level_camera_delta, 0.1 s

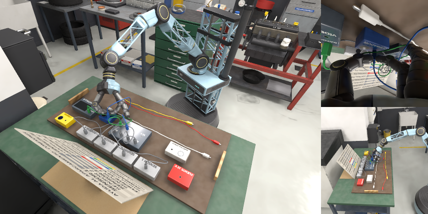R -233 641 619, 4 68 -73, 100 1 6, 5, tips 0 -16 157, 30 94 176, 0 13 160, -30 95 177. Base. Camera 704, 3 68 73, 100 -5 0

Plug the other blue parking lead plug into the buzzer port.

R501508498500500500495t500515492i500500500m500475484r500500500 B500500500
